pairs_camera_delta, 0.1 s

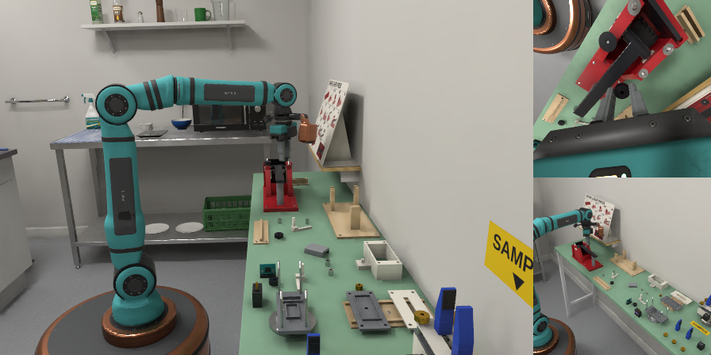R 66 -75 1511, 5 96 26, 58 -24 78, 25. Camera 490, -3 -96 -26

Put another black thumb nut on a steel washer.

position x=-2 y=-9 z=+4 rotation rx=-1.1 ry=-24.1 rz=-6.6 grip=-24
